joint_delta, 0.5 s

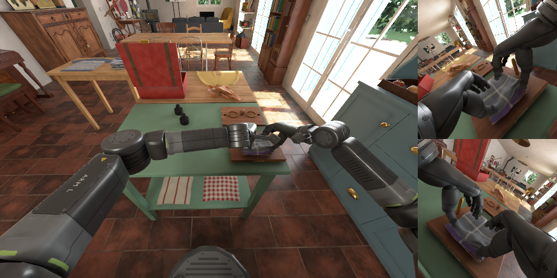R joints 39 56 -28 105 67 -54 12, 544 -263 88, 16 28 -95, 91 32 25, 60, tips 15 8 127, 21 83 129, 4 84 128, -15 87 125, -32 87 110. L joints 83 2 -88 84 32 -60 79, 543 -187 87, 16 -28 -95, -92 31 -25, 48, tips 15 -18 127, 21 -81 127, 3 -81 128, -14 -83 124, -31 -82 111. Torso joints 239. Base. Head 0 40. Camera 122 -3 529, 70 0 -71, 0 -100 0

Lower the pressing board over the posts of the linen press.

R429532538557463558572529t500486498i500518496m501515497r502514497l504512495 L481508500557422451574529t499517497i499488498m500488497r502490497l503488496 B500500500
